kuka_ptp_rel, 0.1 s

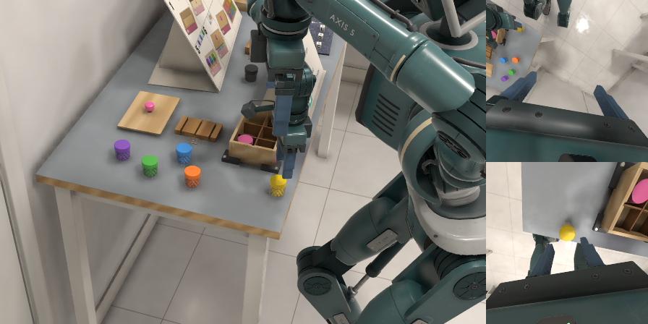R joints 99 25 -108 131 -93 74 97, 284 -59 86, 0 1 -100, 13 -99 -1, 50. L joints -20 138 56 98 139 -103 46, 352 223 440, 0 0 -100, 0 100 0, 110. Torso joints 364. Base. Camera 470 1058 1024, -7 -77 -64, -100 4 5

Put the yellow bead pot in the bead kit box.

R: PTP_REL {A1 -1.18, A2 0.03, A3 -1.16, A4 -0.22, A5 -1.89, A6 -0.62, A7 0.14}
L: PTP_REL {A1 -0.04, A2 0.08, A3 0.01, A4 -0.06, A5 0.01, A6 0.00, A7 0.00}
